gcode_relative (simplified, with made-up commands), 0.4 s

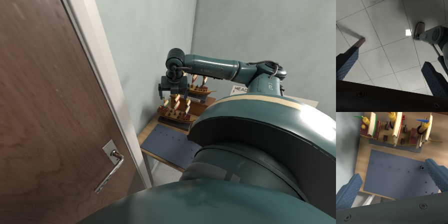R 379 -443 302, 21 -26 -94, -77 -64 0, 110. L 76 426 76, -1 1 -100, -1 -100 -1, 110. Base. Head -49 41. Camera 84 -63 622, 49 -57 -66, -75 -66 0

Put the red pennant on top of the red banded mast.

T1 G91 G1 X-2.2 Y4.3 Z-11.1 A-0.4 B-0.3 C3.1 S110.0
